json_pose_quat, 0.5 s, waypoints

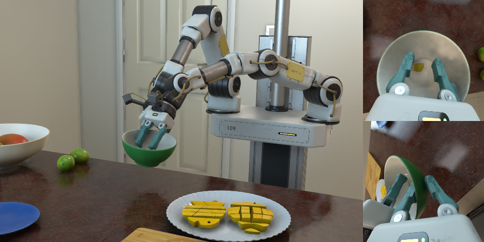R 578 -254 103, 70 -9 -71, -57 -68 -47, 7. L 636 -202 108, 64 -18 -74, -28 -96 0, 34. Camera 1686 357 421, -90 -39 -21, -40 92 2
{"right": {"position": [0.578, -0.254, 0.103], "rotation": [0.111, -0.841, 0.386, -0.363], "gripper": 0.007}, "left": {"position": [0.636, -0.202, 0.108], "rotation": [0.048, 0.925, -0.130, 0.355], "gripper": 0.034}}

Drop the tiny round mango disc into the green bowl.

{"right": {"position": [0.578, -0.254, 0.104], "rotation": [0.114, -0.840, 0.387, -0.364], "gripper": 0.000}, "left": {"position": [0.641, -0.186, 0.145], "rotation": [0.055, 0.889, -0.127, 0.437]}}
